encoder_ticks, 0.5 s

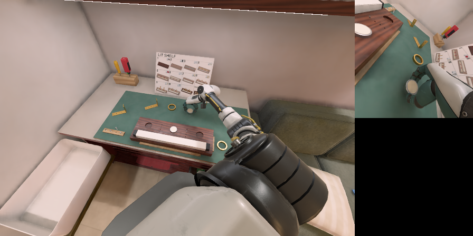R joints 13 44 72 71 -62 -50, 463 -485 34, 3 1 -100, 86 50 3, 36, tips 15 21 124, 24 72 125, 7 72 125, -9 41 57, -21 40 52. Torso joints 416. Base. Head -38 52. Camera 53 -52 711, 48 -38 -79, -61 -79 0
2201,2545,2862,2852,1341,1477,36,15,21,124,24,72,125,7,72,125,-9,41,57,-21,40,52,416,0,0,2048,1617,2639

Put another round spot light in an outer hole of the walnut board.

2192,2557,2887,2855,1337,1498,21,16,32,122,23,66,124,6,66,124,-10,43,56,-21,41,52,416,0,0,2048,1618,2639
